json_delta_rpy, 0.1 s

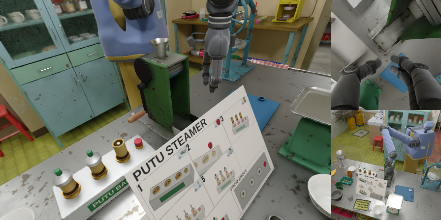R 486 -761 245, -6 6 -100, -13 99 6, 21, tips 0 -22 177, 15 21 178, -15 21 178. Base. Camera 470 -1295 529, -23 77 -59, 97 20 -11

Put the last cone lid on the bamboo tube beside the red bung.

{"arm": {"position": {"x": 14.9, "y": 23.3, "z": 2.7}, "rotation": {"roll": -0.2, "pitch": -0.1, "yaw": 3.9}}}
